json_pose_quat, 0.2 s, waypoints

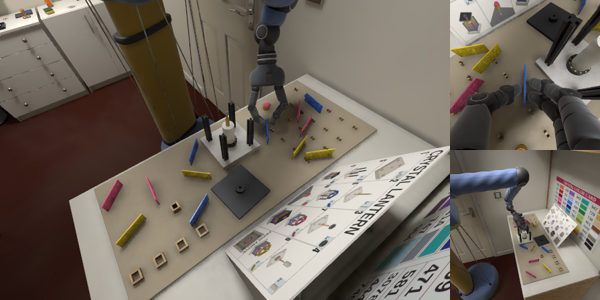R 719 -190 947, 32 -41 -85, -85 -52 -7, 13, tips 0 -18 176, 15 17 178, -15 17 178. Base. Camera 952 -676 1472, -41 45 -79, 80 60 -7
{"arm": {"position": [0.719, -0.190, 0.947], "rotation": [0.102, 0.833, -0.481, 0.253], "gripper": 0.013, "thumb": [0.000, -0.018, 0.176], "index": [0.015, 0.017, 0.178], "middle": [-0.015, 0.017, 0.178]}, "base": [0.000, 0.000, 0.000]}

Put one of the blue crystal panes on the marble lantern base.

{"arm": {"position": [0.719, -0.191, 0.928], "rotation": [0.102, 0.833, -0.481, 0.254], "thumb": [0.000, -0.019, 0.177], "index": [0.015, 0.017, 0.179]}}
